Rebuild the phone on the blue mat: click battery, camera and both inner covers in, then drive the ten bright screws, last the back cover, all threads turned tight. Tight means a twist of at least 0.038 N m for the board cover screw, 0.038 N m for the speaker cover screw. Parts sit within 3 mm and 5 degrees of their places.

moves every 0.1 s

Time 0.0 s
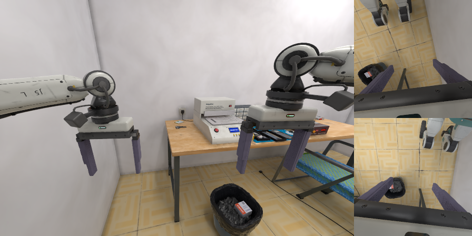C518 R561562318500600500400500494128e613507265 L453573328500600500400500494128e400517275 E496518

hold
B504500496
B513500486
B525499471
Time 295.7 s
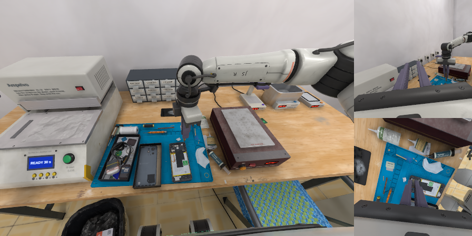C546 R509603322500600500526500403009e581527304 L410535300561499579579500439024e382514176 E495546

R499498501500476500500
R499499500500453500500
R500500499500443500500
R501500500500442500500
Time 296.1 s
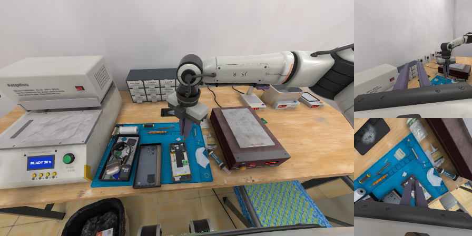C546 R509603322500600500582500442009e582529304 L410535300561499579579500439024e382514176 E495546

R501500500500442500500
R500500500500442500500e500501500
R500500500500442500500
R500499501500441500500
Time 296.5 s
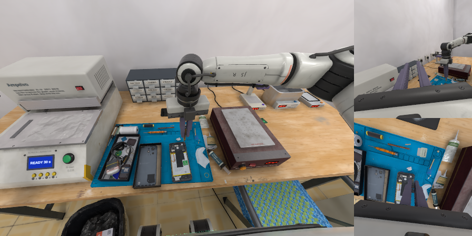C546 R509603322500600500596500527009e582530304 L410535300561499579579500439024e382514176 E495546

R501500501500441500500
R501500500500442500500
R500500500500442500500
R500500500500442500500
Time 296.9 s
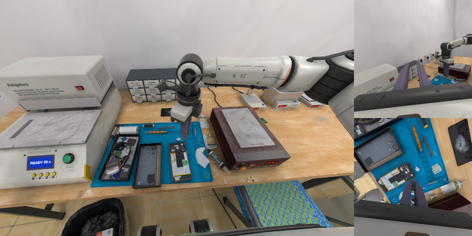C546 R509603322500600500540500592009e582532305 L410535300561499579579500439024e382514176 E495546

R500500500500441500500
R500500500500441500500e500500500
R500500501500442500500
R500500501500442500500
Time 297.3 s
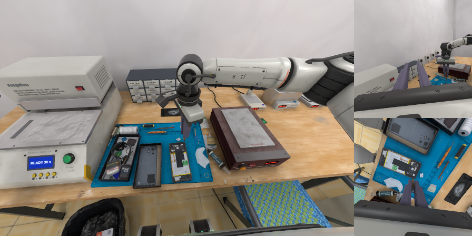C546 R509603322500600500464500593009e582533305 L410535300561499579579500439024e382514176 E495546

R500501500500442500500
R500500500500442500500
R500500500500441500500
R500500500500441500500
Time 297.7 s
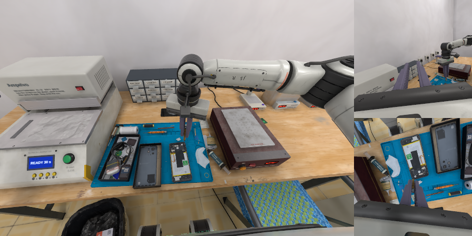C546 R509603322500600500402500519009e582535305 L410535300561499579579500439024e382514176 E495546

R499500500500442499500
R499500500500446499500e499497500
R500501499500466500500
R501502499500492500500
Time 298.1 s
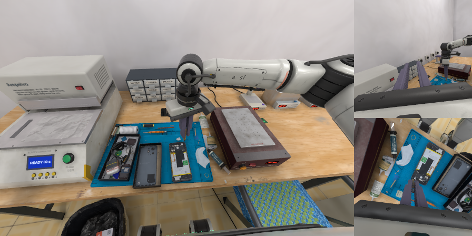C546 R509603322500600500409500458009e582534305 L410534300561499579579500439024e382514176 E495546

R501502500500523500500
R500502500500547500500
R500502500500557500500
R501502500500559500500
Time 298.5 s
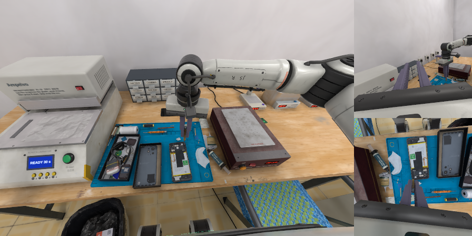C546 R509603322500600500403500525009e582534305 L410535300561499579579500439024e382514176 E495546

R501502500500559500500
R501502500500559500500
R501502500500559500500
R500502500500559500500e500497500
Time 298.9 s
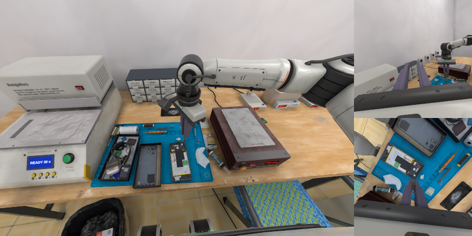C546 R509603322500600500459500591009e582534305 L410535300561499579579500439024e382514176 E495546

R500502500500559500500
R500502500500559500500
R501502500500559500500
R500502500500559500500e501495499
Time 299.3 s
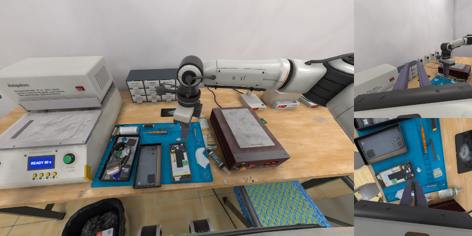C546 R509604322500600500535500594009e582534305 L410535300561499579579500439024e382515176 E495546

R500502500500559500500
R500501499500559500500
R500501499500559500500
R500501500500559500500
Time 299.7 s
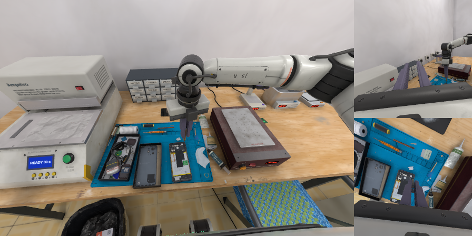C546 R509603322500600500595500531009e582531304 L410534300561499579579500439024e382514176 E495546

R500501500500558500500
R500501500500558500500
R500501500499559500500e498495500
R499501500499559500500
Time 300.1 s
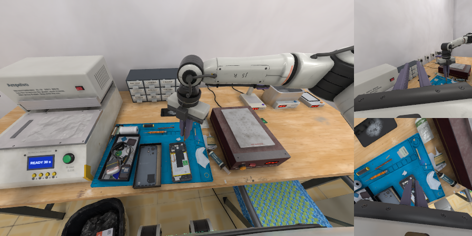C546 R509603322499600500584500446009e582530304 L410535300561499579579500439024e382514176 E495546

R499501500500558500500
R500501500500554500500
R500501500500534500500
hold
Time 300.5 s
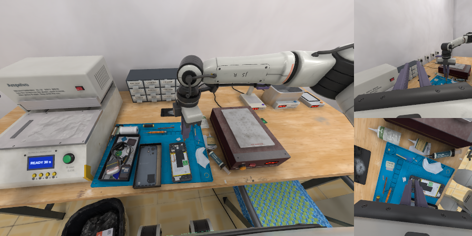C546 R509603322500600500525500403009e582528304 L410535300561499579579500439024e382514176 E495546

hold
R500501501500500500500
hold
R500500501
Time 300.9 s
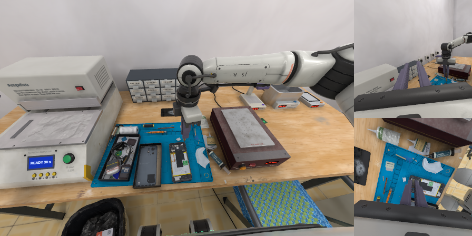C546 R509603322500600500524500403009e582528304 L410535300561499579579500439024e382514176 E495546

R499498501500495500500
R499498501500475500500
R500499500500453500500
R500500500500443500500e500501500
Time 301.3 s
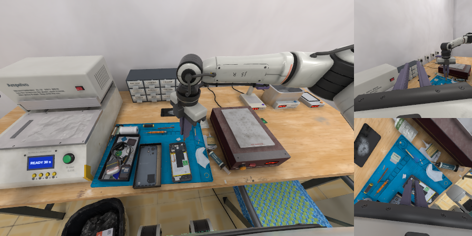C546 R509603322500600500567500426009e582529304 L410535300561499579579500439024e382514176 E495546

R500500500500442500500
R500500500500442500500
R501500500500442500500
R501500500500442500500
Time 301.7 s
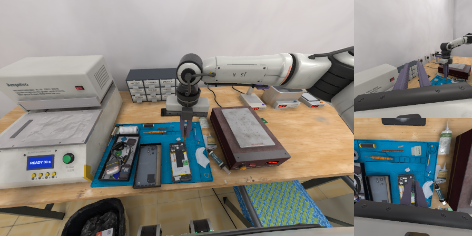C546 R509603322500600499600500494009e582530305 L410535300561499579579500439024e382514176 E495546

R500500500500441500500
R500500500500441500500
R500500500500442501500
R500500500500442501500e501501500
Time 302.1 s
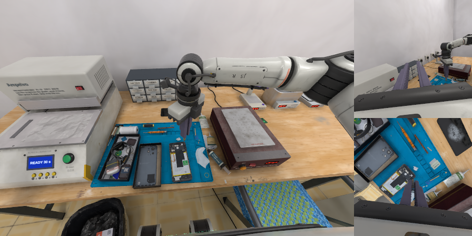C546 R509603322500600500559500581009e582533305 L410535300561499579579500439024e382514176 E495546

R501500500500441500500
R501500501500441500500
R500500501500442500500
R500500501500442500500
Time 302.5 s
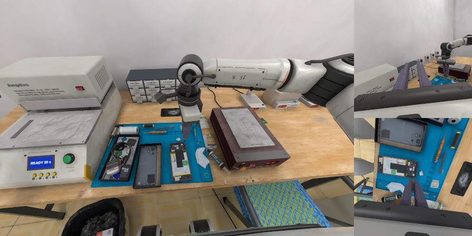C546 R509603322500600500474500597009e582534305 L410535300561499579579500439024e382515176 E495546

R500500500500442500500
R500500500500442500500
R500500500500441500500e499498500
R499500500500441500500
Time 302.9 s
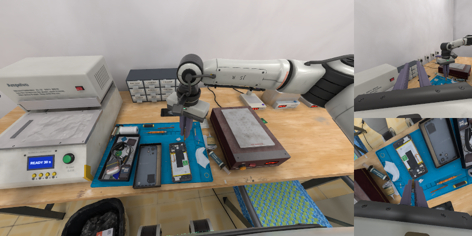C546 R509603322500600500409500541009e582534305 L410535300561499579579500439024e382514176 E495546

R499500500500442500500
R500500500500442500500
R500500500500446500500
R500501499500466500500
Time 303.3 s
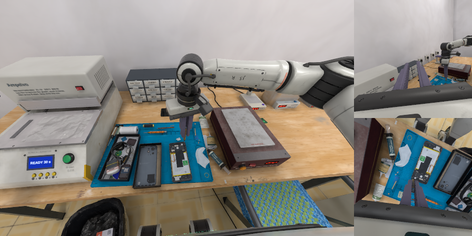C546 R509603322500600500408500462009e582535305 L410535300561499579579500439024e382514176 E495546

R500503499500492500500
R501503500500523500500
R501502500500547500500
R501502500500557500500
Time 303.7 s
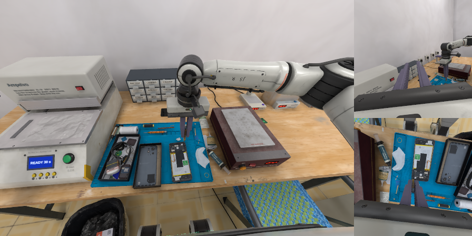C546 R509603322500600500400500503009e582536305 L410535300561499579579500439024e382514176 E495546

R501502500500559500500e499496500
R501502500500560500500
R500502500500560500500
R500502500499559500500
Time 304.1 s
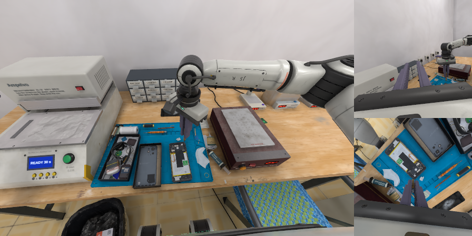C546 R509603322500600500439500580009e582535305 L410535300561499579579500439024e382514176 E495546

R501502500499559500500
R501502499500560500500
R500502499500560500500e499496500
R500502500500559500500
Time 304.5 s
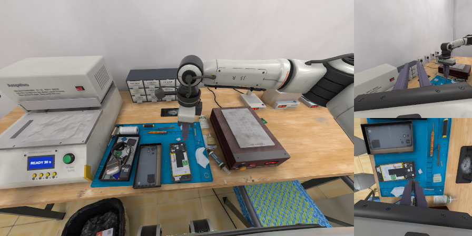C546 R509604322500600500524500597009e582534305 L410535300561499579579500439024e382515176 E495546

R500502500500559500500
R500502499500560500500
R500502499500560500500
R500502500500560500500e501495499
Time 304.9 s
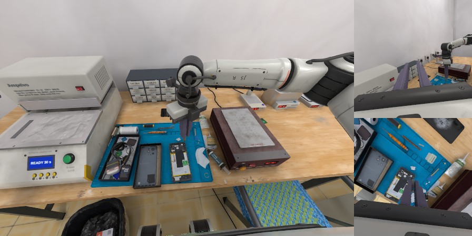C546 R509604322500600500590500543009e582533305 L410535300561499579579500439024e382515176 E495546

R500502500499560500500
R500501500499560500500
R500502500500559500500
R500502500500559500500
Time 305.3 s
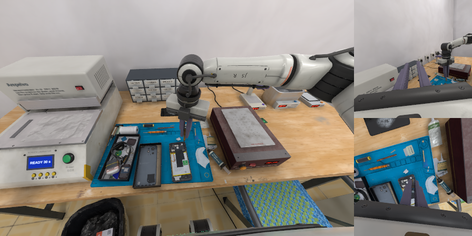C546 R509603322499600500590501456009e582531305 L410534300561499579579500439024e382514176 E495546

R500501500500559500500
R500501500499559500500
R500502500499555500500e498494500
R500502500500534500500
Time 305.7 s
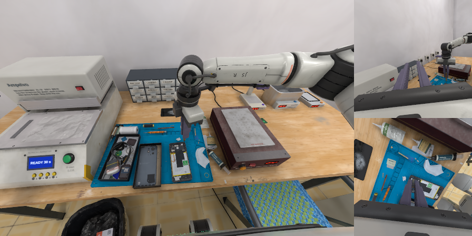C546 R509604322499600500529500404009e582530304 L410535300561499579579500439024e382515176 E495546

R500502500500512499500
hold
hold
R500500500
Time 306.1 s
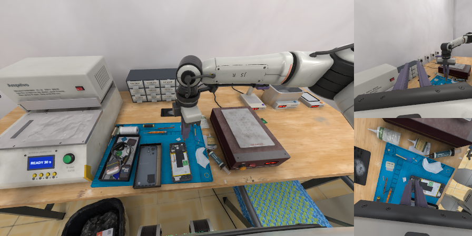C546 R509604322500600500525500403009e581529304 L410535300561499579579500439024e382515176 E495546

R500498501500496500500
R500498501500475500500
R500499500500453500500
R500500500500444500500
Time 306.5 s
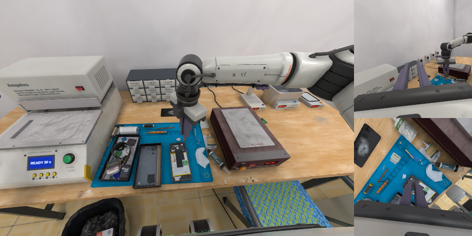C546 R509603322500600500567500425009e581530304 L410535300561499579579500439024e382515176 E495546

R500500500500442500500
R500500500500441500500
R500500500500441500500
R501500500500442500500
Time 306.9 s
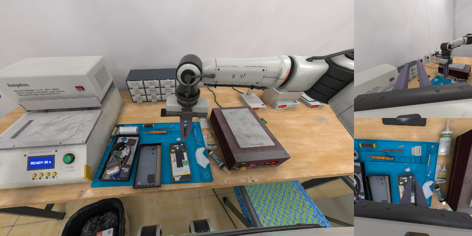C546 R509603322500600500600500505009e582532305 L410535300561499579579500439024e382515176 E495546

R501500500500442501500
R500500500500442501500e500501500
R500500500500442500500
R500500500500441500500
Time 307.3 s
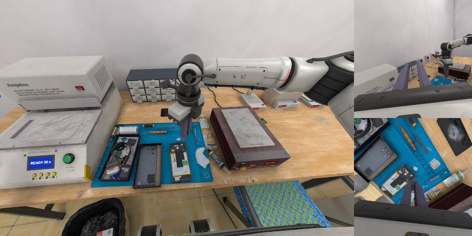C546 R509603322500600500559500581009e582533305 L410535300561499579579500439024e382515176 E495546

R501500501500441500500
R501500501500442500500
R500500500500442500500
R500500500500442500500
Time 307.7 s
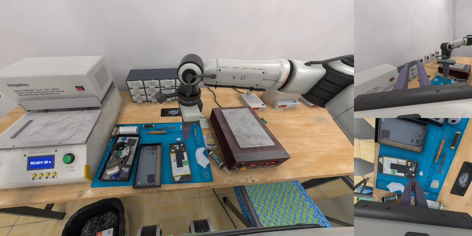C546 R509603322500600500474500597009e582535305 L410535300561499579579500439024e382514176 E495546

R500500500500442500500
R500500501500441500500e500500500
R499500500500441500500
R499500500500442500500
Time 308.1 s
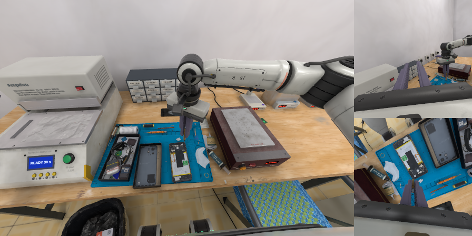C546 R509603322500600500409500541009e582535305 L410535300561499579579500439024e382514176 E495546

R500500500500442500500
R500500500500441500500
R500501500501445500500
R500502500501466500500
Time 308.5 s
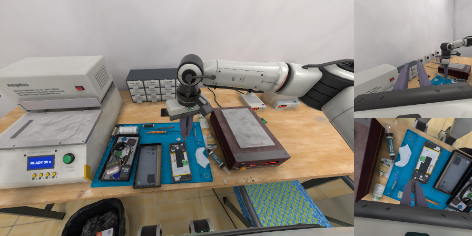C546 R509603322500600500408500461009e582537305 L410535300561499579579500439024e382514176 E495546

R500502499500493500500
R500502499500523500500e499496500
R501502500500547500500
R501502500499557500500
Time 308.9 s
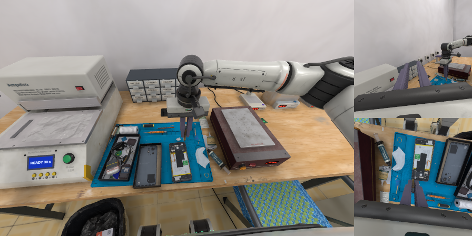C546 R509603322500600501400500503009e582536305 L410535300561499579579500439024e382514176 E495546

R501502500499559500500
R501502500500560500500
R501502500500560500500
R501502500500559500500
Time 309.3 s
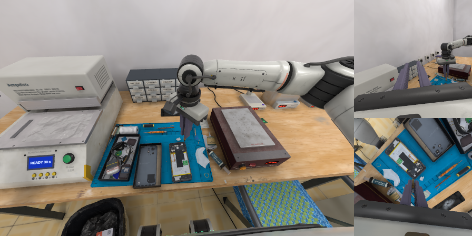C546 R509603322500600500440500580009e582535305 L410535300561499579579500439024e382514176 E495546

R500502500499559500500e499496500
R500502499499560500500
R500502499500560500500
R500502499500559500500
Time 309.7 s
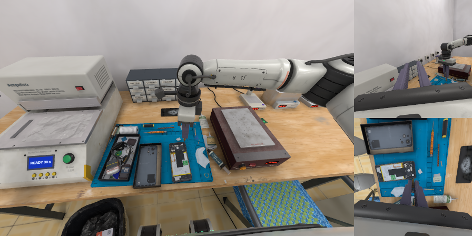C546 R509603322500600500524500597009e582534305 L410535300561499579579500439024e382514176 E495546

R500502500500559500500
R500502500500560500500
R500502500500560500500
R500502500500559500500e499496500
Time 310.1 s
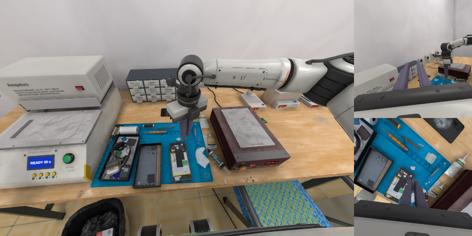C546 R509603322500600500585500552009e582534305 L410535300561499579579500439024e382514176 E495546

R500502500500559500500
R500502500500560500500
R500502500500560500500
R500502500500559500500
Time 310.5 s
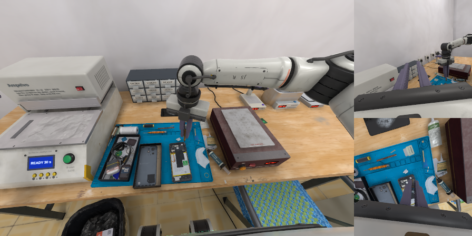C546 R509604322500600500590500456009e582532305 L410535300561499579579500439024e382515176 E495546

R500501500500559500500e500493499
R500501500500560500500
R499502500500556500500
R500502500500534500500
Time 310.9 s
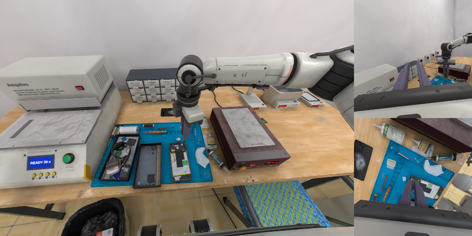C546 R509603322500600501529501404009e582530304 L410535300561499579579500439024e382514176 E495546

R500501500500512500500
hold
hold
R499500500
R499498501499496500500
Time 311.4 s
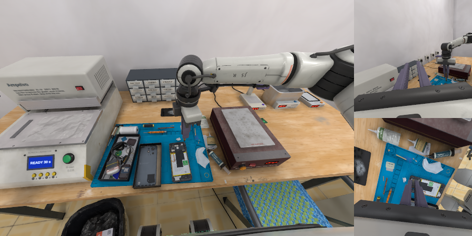C546 R509603322500600501525500403009e582529304 L410535300561499579579500439024e382514176 E495546

R499498501500475500500
R500499500500453500500
R500500499500444500500
R500500500500442500500
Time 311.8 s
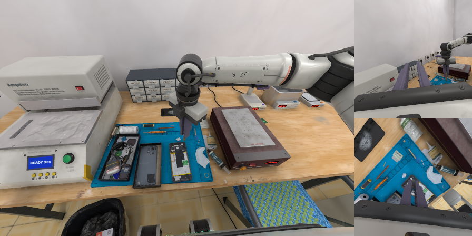C546 R508603322500600500574500433009e581531305 L410535300561499579579500439024e382514176 E495546

R501500500500441500500
R501500500500441500500
R500500500500442501500
R500500500500442500500e500500500
